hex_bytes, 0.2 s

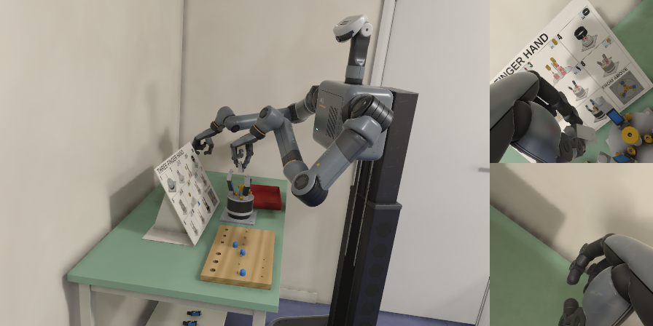R -163 509 1792, 1 100 0, -99 1 16, 7, tips 17 30 107, 25 63 109, 6 44 75, -13 40 67. L 19 439 1449, 3 100 -3, 98 -3 -19, 4, tips 16 -32 123, 25 -59 125, 6 -45 63, -14 -43 56. Base. Camera 679, 2 29 96, 100 -8 0

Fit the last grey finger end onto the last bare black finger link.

800800800800800800ED88008008008008008008008008008008008009C987F6C87E57EF8C4FFF800800800800800800800800800800800800800800800
